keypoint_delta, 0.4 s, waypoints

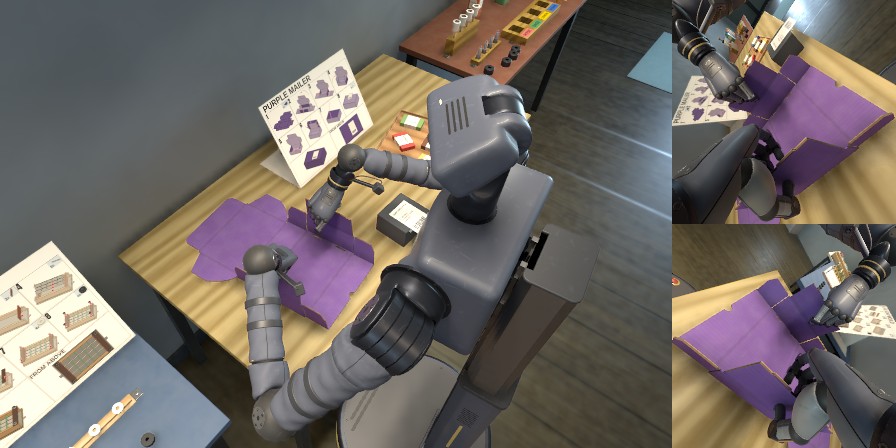R -36 1043 843, -15 96 24, -53 12 -84, 18, tips 17 21 107, 18 64 107, 7 43 66, -10 42 60, -22 40 53. L -153 1043 658, -28 96 4, -53 -12 -84, 18, tips 17 -21 107, 18 -64 107, 7 -44 67, -10 -42 59, -21 -40 53. Base. Camera 1161, 0 78 63, 100 0 0

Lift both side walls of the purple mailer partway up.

R500500500505499508495501492t499492498i500505500m500500507r500498505l500500504 L500500500496499493504501506t499508497i500494500m500500507r500501504l501501506 B500500500
